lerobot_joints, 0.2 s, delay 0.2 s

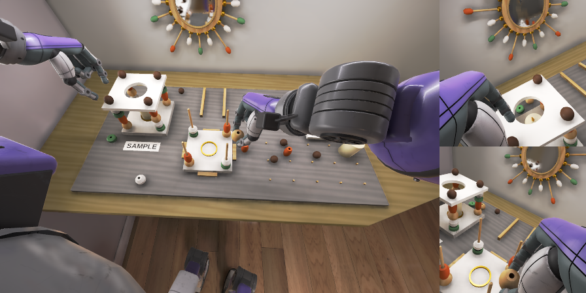R joints 101 35 -84 134 -129 67 -101, 366 60 177, -17 28 -94, 86 51 0, 12, tips 15 28 124, 15 65 125, 7 45 62, -10 42 56. L joints 56 126 -52 130 92 -23 41, 358 404 214, 5 -22 -97, -97 -25 1, 24, tips 15 -20 124, 15 -74 125, 6 -44 74, -10 -40 66. Torso joints 445. Base. Head 20 59. Camera 144 23 493, 48 18 -86, 34 -94 0
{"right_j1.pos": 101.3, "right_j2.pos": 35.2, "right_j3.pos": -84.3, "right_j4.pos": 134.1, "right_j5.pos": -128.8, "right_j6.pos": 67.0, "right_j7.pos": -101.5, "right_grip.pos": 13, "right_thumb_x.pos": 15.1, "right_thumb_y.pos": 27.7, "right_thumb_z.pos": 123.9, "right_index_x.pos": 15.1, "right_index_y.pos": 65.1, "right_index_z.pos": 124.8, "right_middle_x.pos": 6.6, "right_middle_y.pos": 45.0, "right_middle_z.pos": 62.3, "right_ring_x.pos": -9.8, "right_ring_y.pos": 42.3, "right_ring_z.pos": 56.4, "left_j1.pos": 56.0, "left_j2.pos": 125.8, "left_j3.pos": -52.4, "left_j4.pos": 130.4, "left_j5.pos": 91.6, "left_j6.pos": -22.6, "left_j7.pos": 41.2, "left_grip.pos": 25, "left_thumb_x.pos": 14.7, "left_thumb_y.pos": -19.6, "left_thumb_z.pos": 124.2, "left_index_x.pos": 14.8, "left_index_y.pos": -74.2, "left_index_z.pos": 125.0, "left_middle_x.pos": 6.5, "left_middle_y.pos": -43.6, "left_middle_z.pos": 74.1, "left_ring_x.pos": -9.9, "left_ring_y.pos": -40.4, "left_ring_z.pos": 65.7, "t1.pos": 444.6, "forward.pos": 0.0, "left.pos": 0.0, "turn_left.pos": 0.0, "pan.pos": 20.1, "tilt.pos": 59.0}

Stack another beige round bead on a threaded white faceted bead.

{"right_j1.pos": 101.3, "right_j2.pos": 35.1, "right_j3.pos": -84.3, "right_j4.pos": 134.0, "right_j5.pos": -128.8, "right_j6.pos": 67.0, "right_j7.pos": -101.5, "right_grip.pos": 0, "right_thumb_x.pos": 16.1, "right_thumb_y.pos": 39.9, "right_thumb_z.pos": 120.3, "right_index_x.pos": 17.0, "right_index_y.pos": 52.5, "right_index_z.pos": 121.1, "right_middle_x.pos": 6.6, "right_middle_y.pos": 45.0, "right_middle_z.pos": 62.3, "right_ring_x.pos": -9.7, "right_ring_y.pos": 42.3, "right_ring_z.pos": 56.3, "left_j1.pos": 57.8, "left_j2.pos": 134.2, "left_j3.pos": -63.1, "left_j4.pos": 129.6, "left_j5.pos": 83.1, "left_j6.pos": -17.6, "left_j7.pos": 54.3, "left_grip.pos": 26, "left_thumb_x.pos": 14.8, "left_thumb_y.pos": -20.0, "left_thumb_z.pos": 124.2, "left_index_x.pos": 14.8, "left_index_y.pos": -73.6, "left_index_z.pos": 124.9, "left_middle_x.pos": 6.5, "left_middle_y.pos": -43.7, "left_middle_z.pos": 74.3, "left_ring_x.pos": -9.9, "left_ring_y.pos": -40.2, "left_ring_z.pos": 65.5, "t1.pos": 444.6, "forward.pos": -0.1, "left.pos": -0.1, "turn_left.pos": 0.0, "pan.pos": 20.1, "tilt.pos": 58.9}
